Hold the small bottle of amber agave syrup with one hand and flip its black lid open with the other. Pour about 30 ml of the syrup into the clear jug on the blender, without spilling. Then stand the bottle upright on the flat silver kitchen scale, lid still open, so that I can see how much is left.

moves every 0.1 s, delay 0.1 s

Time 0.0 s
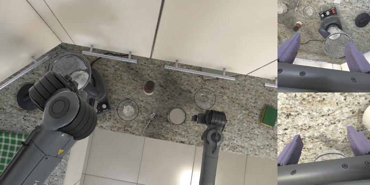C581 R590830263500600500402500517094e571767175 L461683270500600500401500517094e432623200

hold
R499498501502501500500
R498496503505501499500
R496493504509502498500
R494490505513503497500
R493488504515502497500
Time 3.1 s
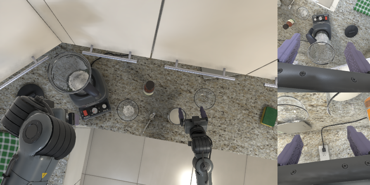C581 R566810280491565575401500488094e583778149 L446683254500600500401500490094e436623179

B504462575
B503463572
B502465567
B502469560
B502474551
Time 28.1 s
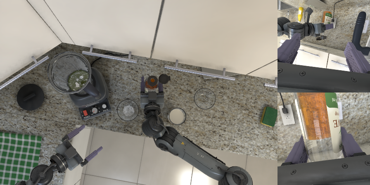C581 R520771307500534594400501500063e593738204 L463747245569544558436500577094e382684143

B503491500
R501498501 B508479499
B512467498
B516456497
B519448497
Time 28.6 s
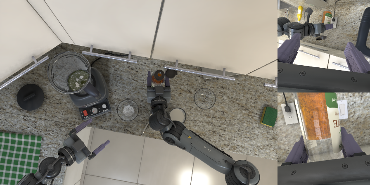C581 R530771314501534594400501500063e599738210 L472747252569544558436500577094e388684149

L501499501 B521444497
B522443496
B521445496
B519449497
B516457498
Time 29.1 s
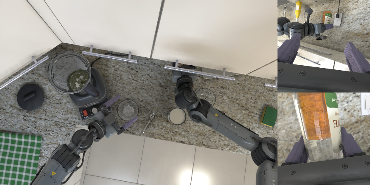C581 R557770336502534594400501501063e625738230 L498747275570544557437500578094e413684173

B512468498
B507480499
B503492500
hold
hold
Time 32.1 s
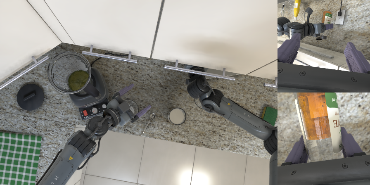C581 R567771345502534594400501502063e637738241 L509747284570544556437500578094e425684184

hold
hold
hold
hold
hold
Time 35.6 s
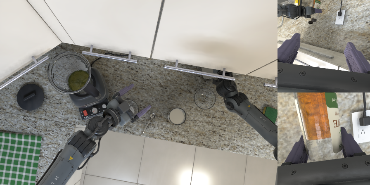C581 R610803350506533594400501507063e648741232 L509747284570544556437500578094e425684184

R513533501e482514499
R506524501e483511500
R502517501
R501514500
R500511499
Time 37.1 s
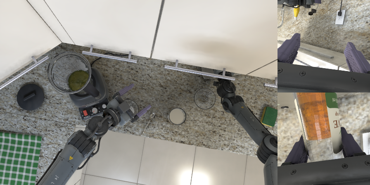C581 R616820351507533594400501507063e635750231 L509747284570544556437500578094e425684184

hold
hold
hold
hold
hold
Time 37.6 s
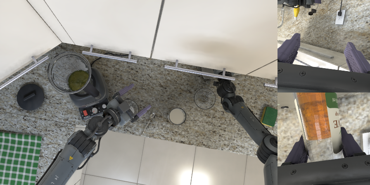C581 R616820351507533594400501507063e635750231 L509747284570544556437500578094e425684184

hold
hold
hold
hold
hold
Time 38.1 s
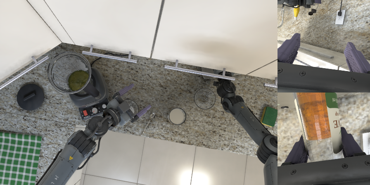C581 R616820351507533594400501507063e635750231 L509747284570544556437500578094e425684184

R500500500500500500500
hold
hold
hold
hold
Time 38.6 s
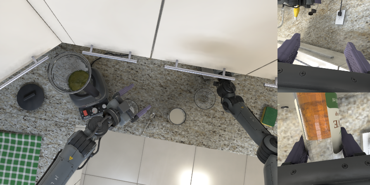C581 R616820351507533594400501507063e635750231 L509747284570544556437500578094e425684184

hold
hold
hold
R500500500500500500531
hold
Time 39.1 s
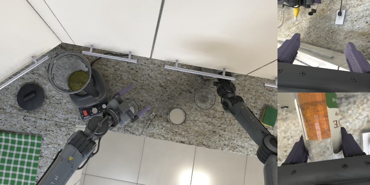C581 R616820351507533594400501507063e635750231 L509747284570544556437500578094e425684184

hold
hold
hold
hold
hold
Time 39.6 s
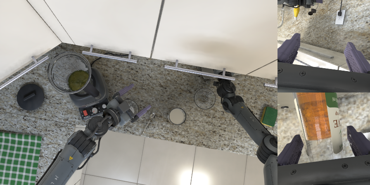C581 R616820351507533594400501507094e635750231 L509747284570544556437500578094e425684184

R499500494
R498499487499500500500
R499496479
R498491473
R498489468
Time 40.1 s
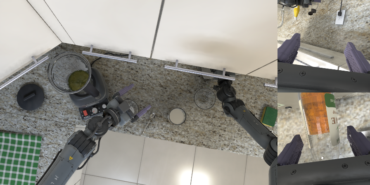C581 R615819344507534594400501507094e641749229 L509747284570544556437500578094e425684184

R498489467
R498489468
R497489469e521489491
R498490474
R499493481
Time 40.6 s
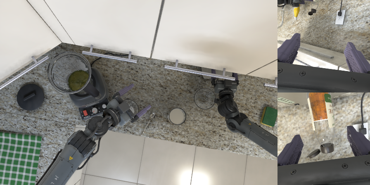C581 R614813327507534594400501507094e656744222 L509747284570544556437500578094e425684184

R499496489
hold
hold
hold
hold
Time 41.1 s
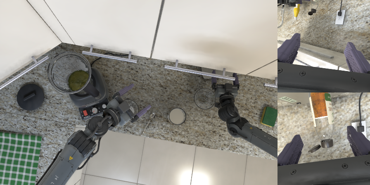C581 R613811323507534594400501507094e659742220 L509747284570544556437500578094e425684184

R500500500
hold
hold
hold
hold
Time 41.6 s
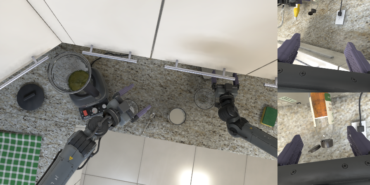C581 R613811323507534594400501507094e659742220 L509747284570544556437500578094e425684184

hold
hold
hold
hold
hold
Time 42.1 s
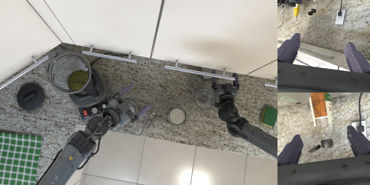C581 R613811323507534594400501507094e659742220 L509747284570544556437500578094e425684184

hold
hold
hold
hold
hold
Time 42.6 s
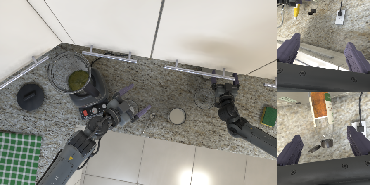C581 R613811323507534594400501507094e659742220 L509747284570544556437500578094e425684184

done
